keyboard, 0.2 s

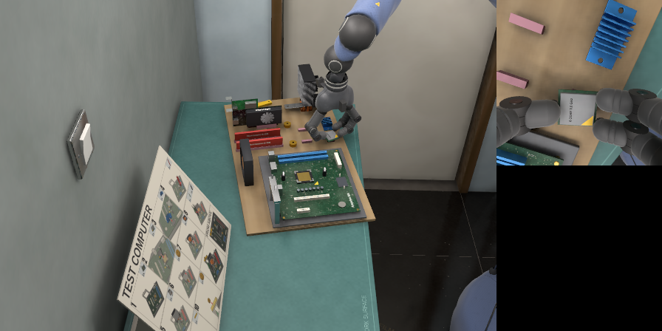R 208 1111 1366, -1 100 5, 91 -1 42, 29, tips 0 -28 159, 15 24 160, -15 24 160. Base. Camera 1939, -2 67 74, 100 3 0

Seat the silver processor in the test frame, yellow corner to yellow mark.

> f1 w2 k2 x15
